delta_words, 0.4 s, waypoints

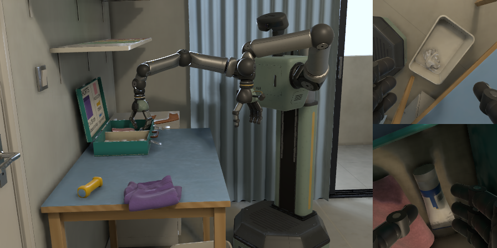R -266 520 2083, -1 100 -10, 97 -2 -24, 38, tips 0 -29 145, 23 27 147, 0 27 147, -23 27 147. L 245 401 1636, -1 100 -1, -80 -1 -59, 89, tips 0 54 145, 23 -53 147, 0 -52 147, -23 -53 147. Base. Camera 1352, -1 24 97, 100 3 0

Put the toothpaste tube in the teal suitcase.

R left 3 up 1 near 12 tipnear 8 cw 25 tipright 3 open 3t500499500i500502500m500502500r500502500 L right 0 tipaway 0 open 1t500500500i500501499m500500500r500500500
